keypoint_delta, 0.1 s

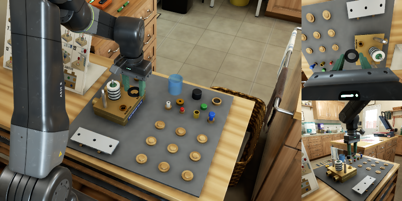R -59 694 746, 0 100 0, -90 1 44, 46. Base. Camera 1677, 0 71 71, 100 1 0

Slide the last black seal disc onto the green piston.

R463492531494500503505499498
